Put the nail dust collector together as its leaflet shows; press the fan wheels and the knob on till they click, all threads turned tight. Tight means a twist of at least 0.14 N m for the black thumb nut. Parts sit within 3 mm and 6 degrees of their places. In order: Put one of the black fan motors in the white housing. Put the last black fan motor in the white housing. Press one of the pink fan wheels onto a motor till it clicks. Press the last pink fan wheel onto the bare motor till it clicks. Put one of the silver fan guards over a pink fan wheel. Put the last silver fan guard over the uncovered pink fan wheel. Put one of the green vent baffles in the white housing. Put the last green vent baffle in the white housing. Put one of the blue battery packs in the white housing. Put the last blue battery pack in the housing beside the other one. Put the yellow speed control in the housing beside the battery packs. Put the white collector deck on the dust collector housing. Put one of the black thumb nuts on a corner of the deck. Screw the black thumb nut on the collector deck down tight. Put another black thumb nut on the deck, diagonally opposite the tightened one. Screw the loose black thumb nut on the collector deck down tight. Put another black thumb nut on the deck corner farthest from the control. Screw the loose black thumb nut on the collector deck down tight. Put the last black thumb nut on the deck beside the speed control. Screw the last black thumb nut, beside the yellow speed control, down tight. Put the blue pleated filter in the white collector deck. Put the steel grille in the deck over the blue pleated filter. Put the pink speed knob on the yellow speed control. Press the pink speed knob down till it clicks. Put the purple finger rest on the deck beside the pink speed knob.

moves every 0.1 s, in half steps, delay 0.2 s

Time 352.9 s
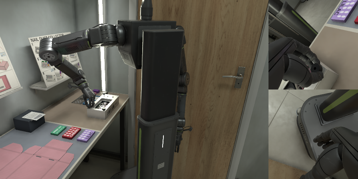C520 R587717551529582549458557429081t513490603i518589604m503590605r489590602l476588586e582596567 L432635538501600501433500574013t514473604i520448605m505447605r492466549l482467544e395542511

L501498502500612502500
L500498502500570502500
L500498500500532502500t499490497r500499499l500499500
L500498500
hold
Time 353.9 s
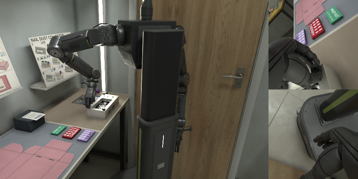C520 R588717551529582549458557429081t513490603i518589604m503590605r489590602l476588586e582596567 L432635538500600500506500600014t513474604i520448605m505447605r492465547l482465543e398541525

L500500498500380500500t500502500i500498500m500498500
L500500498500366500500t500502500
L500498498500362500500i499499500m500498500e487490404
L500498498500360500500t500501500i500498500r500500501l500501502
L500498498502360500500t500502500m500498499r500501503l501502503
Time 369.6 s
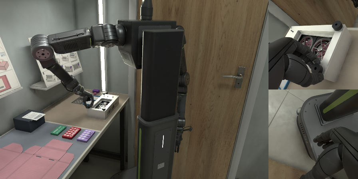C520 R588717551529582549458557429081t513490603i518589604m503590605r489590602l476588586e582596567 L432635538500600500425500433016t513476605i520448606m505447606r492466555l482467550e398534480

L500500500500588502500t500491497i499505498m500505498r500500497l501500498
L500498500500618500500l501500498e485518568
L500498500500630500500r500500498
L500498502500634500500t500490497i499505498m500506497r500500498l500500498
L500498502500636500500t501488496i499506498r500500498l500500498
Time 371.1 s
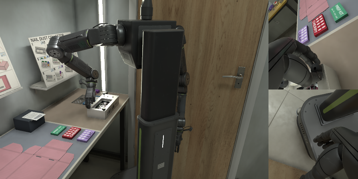C520 R588717551529582549458557429081t513490603i518589604m503590605r489590602l476588586e581596566 L432636538501600500504500600013t513473604i520448605m506447605r492465547l482465543e398541526

hold
hold
L500498500502496500500t500494498i499503499m499504498
L500498500502488500500t501500500i501500500m500501500
L500498500502450500500t500501500i500499500m500499500
L500500498500410500500t500502500i500498500m501499500e486496449
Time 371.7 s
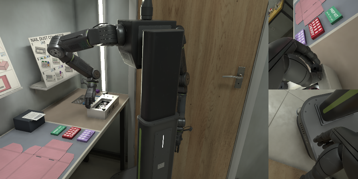C520 R588717551529582549458557429081t513490603i518589604m503590605r489590602l476588586e581596566 L432635538500600500506500600014t513474604i520448605m505447605r491465547l482465543e398541526

L500500498500378500500t500502500i499498500m500498500
L500500498500366500500t500503500i500497500m500498499
L500498498500362500500i500497500m500497499
L500498498500360500500e491488397
L501498496502360500500t500501500m500499500r500502502l500501501
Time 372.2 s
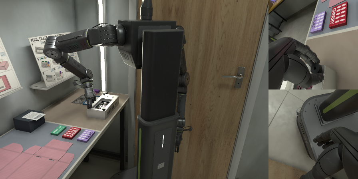C520 R587717551529582549458557429081t513490603i518589604m503590605r489590602l476588586e582596567 L432636538500600500441500581020t513477604i520444605m506444605r491465547l482465543e395540512

L500498498502360500500t500501500r500501505l500502504
L500498498502360500500r500501504l500501503
L500498498502360500500r500500503l501501505e512476402
L500498498502360500500m499500500r500500502
L500498498502368499500l501500503
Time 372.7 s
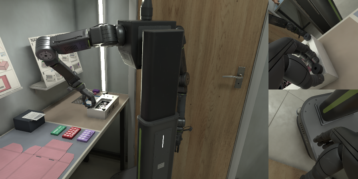C520 R587717551529582549458557429081t513490603i518589604m503590605r489590602l476588586e582596567 L432636538499600500400499495023t513478604i520443605m506442605r491466551l482467546e396537490

L502498499502404499500r500500502
L502496499502446499500l500500501
Lr500500502
L504498501
hold
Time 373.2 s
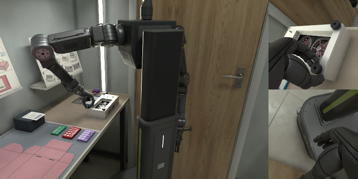C520 R588717551529582549458557429081t513490603i518589604m503590605r489590602l476588586e581596566 L432635538499600500427499431023t513479604i520443605m505442605r492466554l482467549e398534481

hold
hold
L502500499500502500500t500496500i500506500m500505500
L500500498500504500500
L500500498500506500500t500496500i500506500m500505500
L500500500500508500500t500496500i500506500m500505500
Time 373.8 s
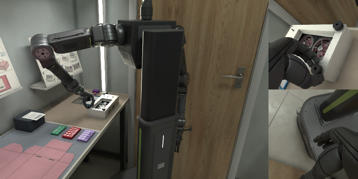C520 R587717551529582549458557429081t513490603i518589604m503590605r489590602l476588586e581596566 L432635538500600500428500431017t513476604i520447606m505445605r492466555l482467550e398534481

L502500500500508500500t500498500i499501499m501500500
L502500500500514500500t500496499i499504499m500502499
L500500498500548500500t500491497i498506498m500504498r500500498l500500498
L500500500500588500500t501487495i499508497m499506497
L500500502500618500500t501488496r500500498l501500498
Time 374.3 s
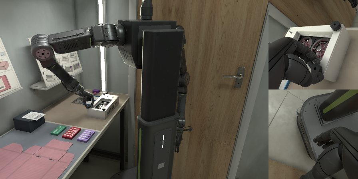C520 R588717551529582549458557429081t513490603i518589604m503590605r489590602l476588586e581596566 L432636538500600500420500439014t513474604i520448606m505447605r492466555l482467549e397535482

L500498502500630500500t501488496i499508497m500507497r500500498l501499498
L500498502500634500500m500506498r500500498
L500498502500636500500r500500498l500500498e491520601
L500498502498636501500t500487496r500500498l500500498
L500498502498636501500
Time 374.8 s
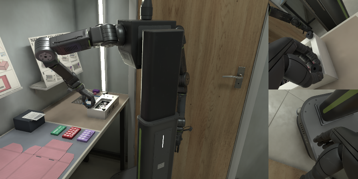C520 R587717551529582549458557429081t513490603i518589604m503590605r489590602l476588586e582596567 L432636538501600501403500524013t514474604i520449605m505448605r492466551l482466546e395540497

L501498502500636502500r500500498l500500498
L501498502500636502500e511508598
L501498502500638502500e515498605
L501498502500630502500t499487496r500499498l500499499e517488605
L501498502500594502500
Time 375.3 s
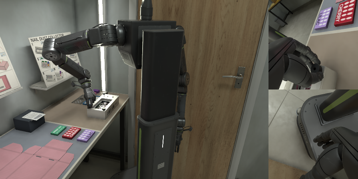C520 R587717551529582549458557429081t513490603i518589604m503590605r489590602l476588586e582596567 L432636538501600501466500594013t514474604i520449605m505448605r492466549l482467544e396542517

hold
hold
hold
hold
Lt500491497i499506498m500505498r500499500
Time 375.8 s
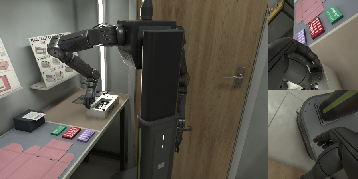C520 R587717551529582549458557429081t513490603i518589604m503590605r489590602l476588586e582596567 L432636538501600500506500600013t513473604i520449605m505447605r492465547l482466543e398541526

L502498499500490502500t500497499i500502499m500502499
L502498499500452500500t500501500i500499500m500499500r500501500
L500498498500410500500t500501500i500499500m500499500r500501500
L500498498502380500500t500502500i500498500m500498500e483494421
L500498498502366500500t500502500i500498500m500498500
L500498498500362500500t500503500i499497500m500497500
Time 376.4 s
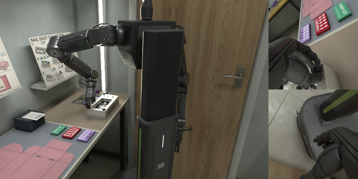C520 R587717551529582549458557429081t513490603i518589604m503590605r489590602l476588586e582596567 L432636538500600500476500597016t512475604i521447605m505445605r492466548l482466543e396541519

L500500498500362500500m500498500
L499500498500362500500i500497500r500500501l500500501e497488396
L499498498502362500500i500498500r500501502l501502502
L501498496502362500500r500501505l500501504
L501498496502362499500t500501501r500500504
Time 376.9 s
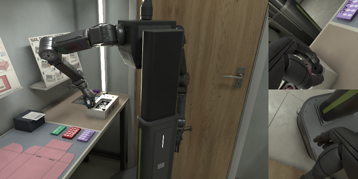C520 R587717551529582549458557429081t513490603i518589604m503590605r489590602l476588586e582596567 L432636538499600499406500534022t512478604i520443605m505442605r492466548l482466544e395539499

L501498496502362499500r500500503l500500502
L501498496502368500500r500500502l500500501
L502496499502406499500l500500501
L504496499502448499500r500500502l500500501
Ll501500503
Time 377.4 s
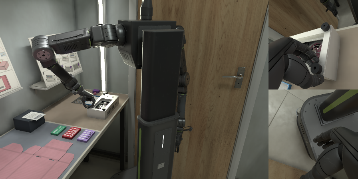C520 R587717551529582549458557429081t513490603i518589604m503590605r489590602l476588586e582596567 L431636538499600499419499441024t512479605i520442605m505442605r492467553l482467547e398535481

Lr500500502
Ll500500501
hold
Lt500494500i500506500m500505500
L502500500500504500500
L502500500500506500500t500494500i500506500m500505500
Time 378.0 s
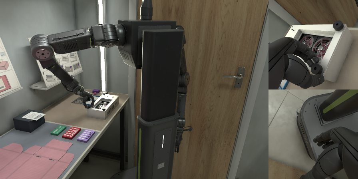C520 R587717551529582549458557429081t513490603i518589604m503590605r489590602l476588586e582596567 L432635538500600500428500430024t512479605i520442605m505442605r492467556l482467550e398534480

L502500500500508500500t500498500i500506500
L502500500500508500500t500496498i499502499
L502500500500508500500t501490497i499504498m500504498r500499499
L500500500500528500500t501485495i498505497m500506497r500500497l501500498
L500500500500568502500t501484495i499507498e490510539
